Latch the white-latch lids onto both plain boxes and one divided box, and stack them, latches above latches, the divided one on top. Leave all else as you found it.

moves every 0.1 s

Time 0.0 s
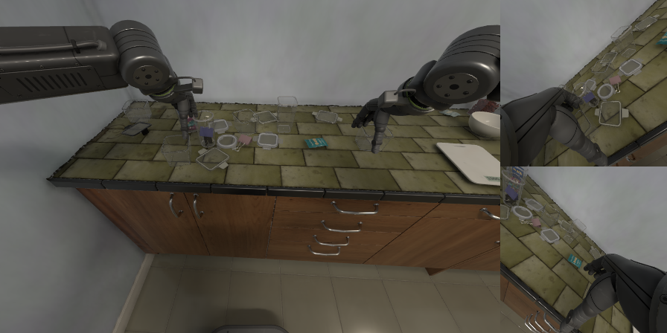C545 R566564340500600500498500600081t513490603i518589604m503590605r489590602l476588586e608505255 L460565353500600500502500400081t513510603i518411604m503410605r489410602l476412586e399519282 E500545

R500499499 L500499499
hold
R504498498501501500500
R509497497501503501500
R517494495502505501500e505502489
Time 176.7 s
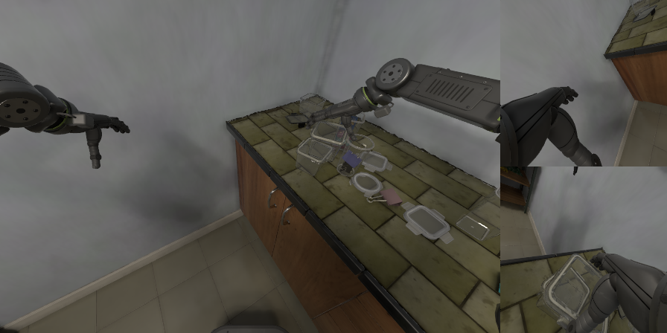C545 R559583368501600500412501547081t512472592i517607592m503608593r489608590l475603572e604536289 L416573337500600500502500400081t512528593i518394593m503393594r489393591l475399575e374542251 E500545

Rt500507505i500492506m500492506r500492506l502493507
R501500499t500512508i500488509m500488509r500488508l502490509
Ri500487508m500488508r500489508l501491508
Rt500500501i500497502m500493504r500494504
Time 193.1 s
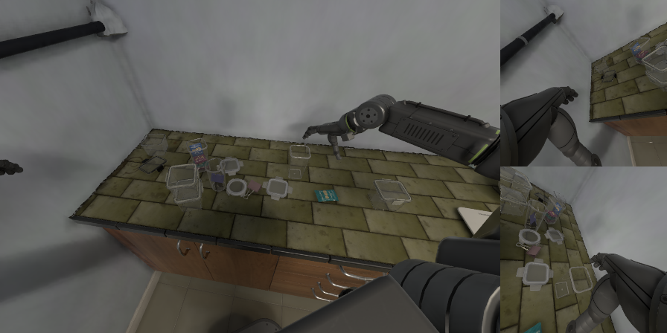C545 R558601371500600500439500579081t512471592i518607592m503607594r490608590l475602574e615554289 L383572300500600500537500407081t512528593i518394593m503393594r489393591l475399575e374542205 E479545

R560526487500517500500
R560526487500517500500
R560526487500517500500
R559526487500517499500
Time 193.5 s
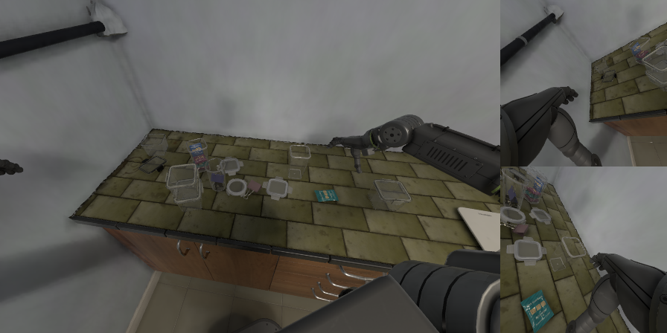C545 R578610367499600500457500590081t512471592i518607592m503607594r490608590l475602574e620561277 L383572300500600500537500407081t512528593i518394593m503393594r489393591l475399575e374542205 E479545

R559526488500517499500
R559526487500517499500
R559526487500517500500
R559526487500517500500e502509482
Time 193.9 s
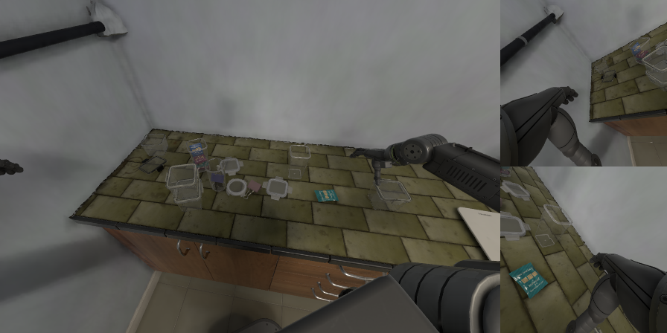C545 R599619364500600500476500597081t512471592i518607592m503607594r490608590l475602574e622564268 L383572300500600500537500407081t512528593i518394593m503393594r489393591l475399575e374542205 E479545

R559526487500517500500e501509485
R559526488500517499500e500508489
R556525488500516499500
R548520490500514499500
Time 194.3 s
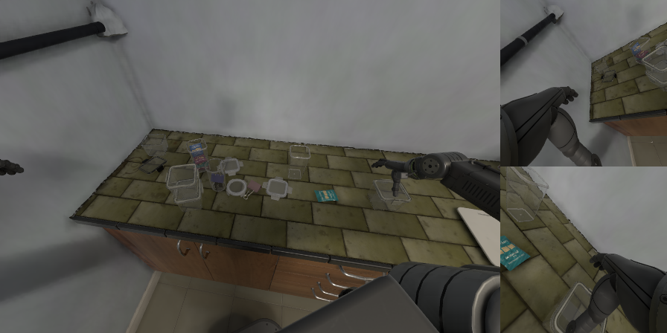C545 R621630359499600500498500600081t512471592i518607592m503607594r490608590l475602574e622568264 L383573300500600500537500407081t512528593i518394593m503393594r489393591l475399575e374542205 E479545

R537515491500511499500
R522508494
hold
hold
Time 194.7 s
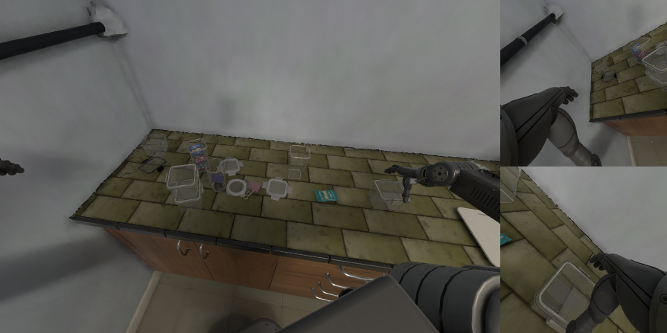C545 R631634357500600500508500600081t512471592i518607592m503607594r490608590l475602574e622568264 L383573300500600500537500407081t512528593i518394593m503393594r489393591l475399575e374542205 E479545

hold
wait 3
R499499499
R498499499
hold
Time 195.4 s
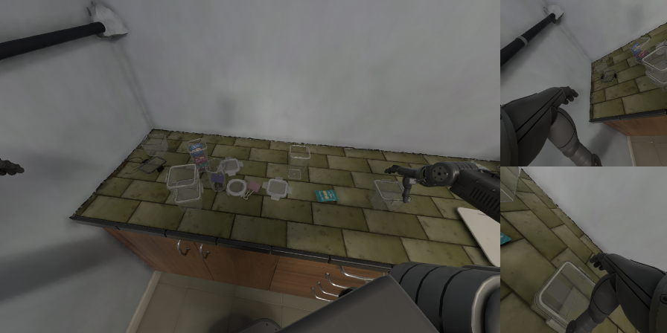C545 R631634358500600500508500600081t512471592i518607592m503607594r490608590l475602574e622568264 L383573300500600500537500407081t512528593i518394593m503393594r489393591l475399575e374542205 E479545

hold
hold
R500503499
R500508499
R499514500
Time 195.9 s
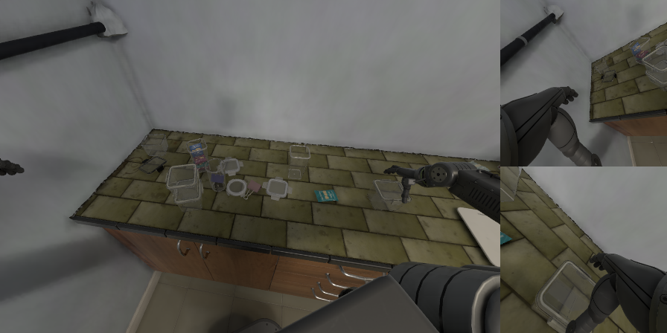C545 R631635358500600500508500600081t512471592i518607592m503607594r490608590l475602574e622568264 L383573300500600500537500407081t512528593i518394593m503393594r489393591l475399575e374542205 E479545

R499517500501501500500
R499517500
R500514500e500494511
R500508499
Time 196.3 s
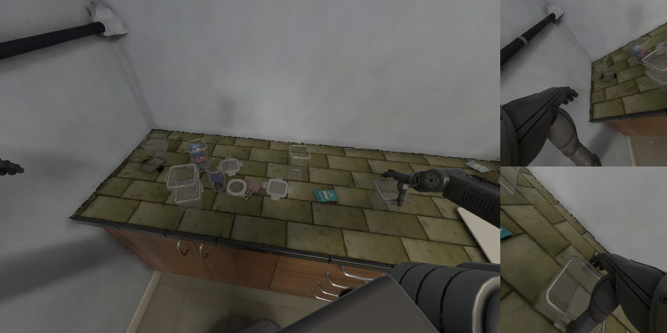C545 R630640358500600500508500600081t512471592i518607592m503607594r490608590l475602574e622567267 L383573300500600500537500407081t512528593i518394593m503393594r489393591l475399575e374542205 E479545

hold
hold
hold
Rt500503502i500496503m500497502r500497502l501497503
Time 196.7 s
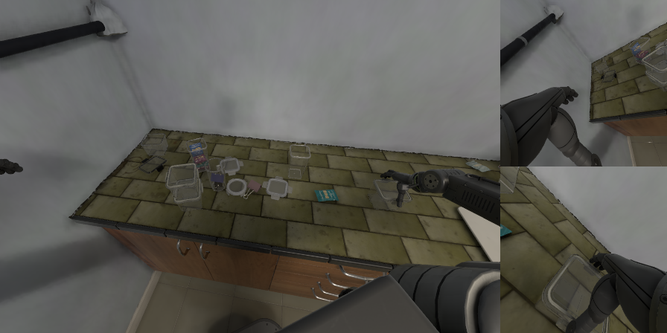C545 R630641358500600501508499600081t512471592i518607592m503607594r490608590l475602574e622565268 L383572300500600500537500407081t512528593i518394593m503393594r489393591l475399575e374542205 E479545

Rt500508506i500490507m500492506r500491506l501492507
Rt500512508i500487509m500488508r500488509l501489510
Rt500505505i500487508m500488508r500488508l500491507
Rt500498498i500498500m500498501r500495503l500499500
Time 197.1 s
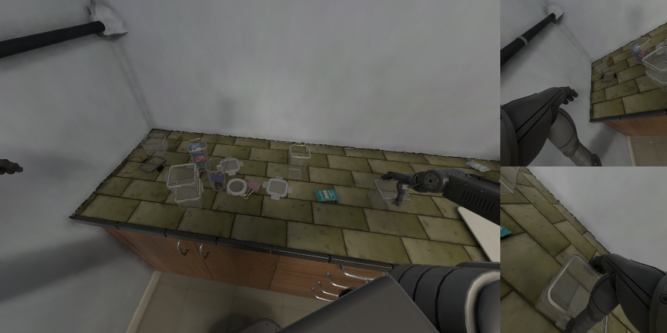C545 R630641358500600501508499600081t512476596i518601598m503598601r490598598l477591584e622565268 L383572300500600500537500407081t512528593i518394593m503393594r489393591l475399575e374542206 E479545

Rt501502500i500496501m500503497
Rt500504501
Rt500508505i500497502m500500499r500501500l499500500
Rl500499501
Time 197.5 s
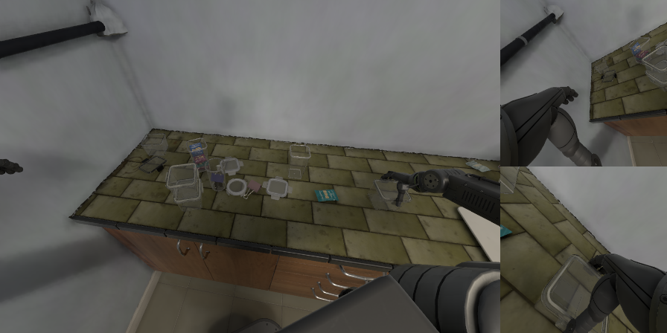C545 R630641358500600501509499600081t513475595i518599598m503600598r490597598l477592582e622565268 L383572300500600500537500407081t512528593i518394593m503393594r489393591l475399575e374542206 E479545

Rt499506503
Rt499504501i500495502r500498501
Rt499505502i500492504m500497502r500497501l500498502
Ri500491504
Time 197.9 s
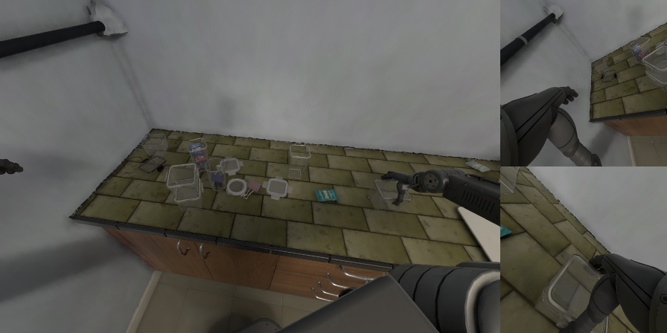C545 R630641358500600501509499600081t513480598i518600598m503598600r489597598l477591584e622565268 L383572300500600500537500407081t512528593i518394593m503393594r489393591l475399575e374542206 E479545

hold
Rt499505502i499490504m500496501r501498501
R500500499e500496503
Rt499506502i499489504m500496501r501497501e500494504
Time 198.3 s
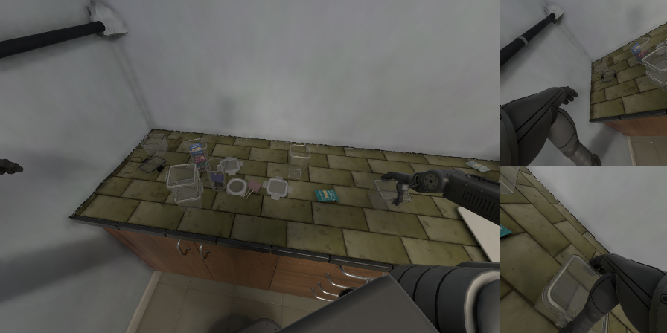C545 R631641358500600501508499600081t513481598i518599599m503598600r489597599l477590584e622565268 L383572300500600500537500407081t512528593i518394593m503393594r489393591l475399575e374542206 E479545

R500498499
R500495499
R500491499e501494500
R500485499e501492497
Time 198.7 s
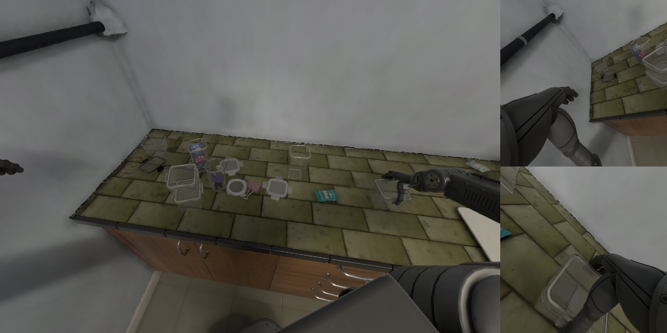C545 R631640358500600501509499600081t513482599i518598599m503597600r489596599l477590584e622564268 L383573300500600500537499407081t512528593i518394593m503393594r489393591l475399575e374542205 E479545

R499482498
R499483499t498504502m500495502r502498501
R499486499
hold
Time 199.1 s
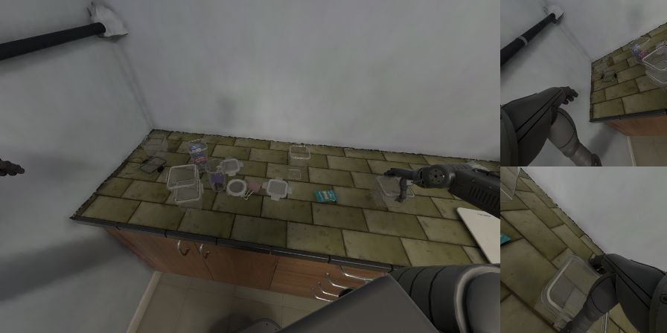C545 R630635358500600501508499600081t512480598i518598599m504597601r490596599l477590585e622563266 L383573300500600500538500407081t512528593i518394593m503393594r489393591l475399575e374542205 E479545

R500495499
hold
hold
R492492498500498500500
R483485499500495500500
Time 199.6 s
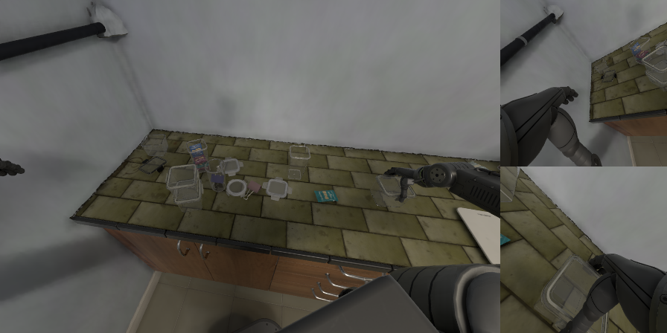C545 R630635358500600501508499600081t512480598i518598599m504597601r490596599l477590585e622563266 L383573300500600500537500407081t512528593i518394593m503393594r489393591l475399575e374542205 E479545

R466479499500491500500
R452479499500487500500t498505501r501497501
R441480498500484500500
R436482498500482501500e500500502
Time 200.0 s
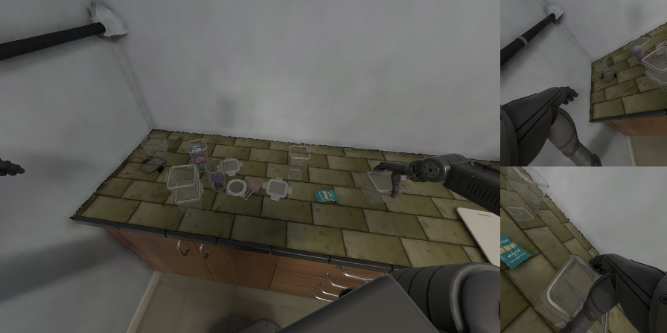C545 R616628358501600501495499600081t513481599i518598599m504597601r490596599l477590585e623562264 L383573300500600500537500407081t512528593i518394593m503393594r489393591l475399575e374542205 E479545

R434483498500482501500e500499504
R434483499500481501500e499500509
R433483499500481501500
R433483499500481500500
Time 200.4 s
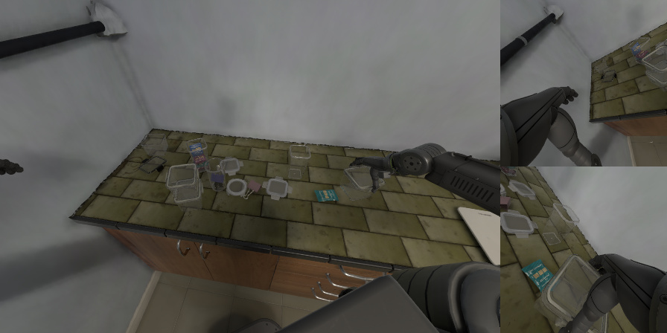C545 R597622358500600500476500597081t513482599i518598599m504597601r490596599l477590585e623561266 L383572300500600500537500407081t512528593i518394593m503393594r489393591l475399575e374542205 E479545

R433483499500482500500
R434484498500482501500
R434484498500482501500
R434484498500482501500
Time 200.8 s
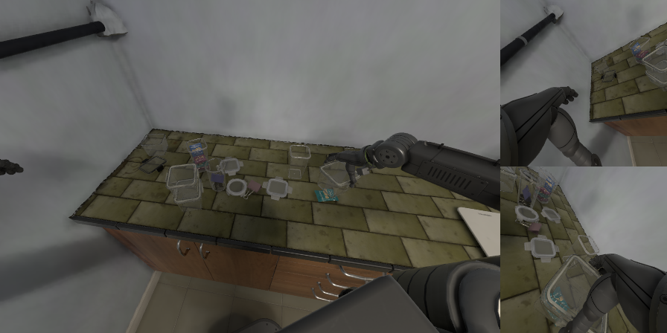C545 R571616357500600500453500588081t512482599i518598599m504597601r490596599l477590585e621558274 L383573300500600500537500407081t512528593i518394593m503393594r489393591l475399575e374542205 E479545

R434483499500482501500
R434483499500482501500
R435483499500482500500
R435484498500482500500t499503501m499494501r502496501
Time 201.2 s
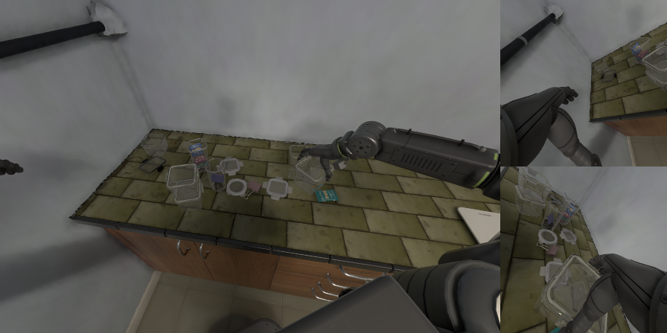C545 R549611357500600500436500576081t512482599i518598599m504597601r490596599l477590585e616555287 L383573300500600500537500407081t512528593i518394593m503393594r489393591l475399575e374542205 E479545

R435484498500481501500e474486543 Le500500501
R435484498500481501500
R435483499500482501500
R435483498500482500500t497503501i499489505r503498501
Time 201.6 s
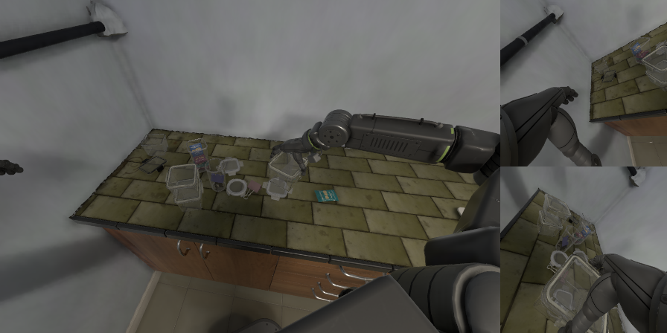C545 R529607357500600500422500562081t513482599i518598599m503597601r490595599l477590585e606551302 L383573300500600500537500407081t512528593i518394593m503393594r489393591l475399575e374542205 E479545

R435483498501482500500
R435484498501482501500e454485539
R435484498500482501500
R436483499500482501500r502496501
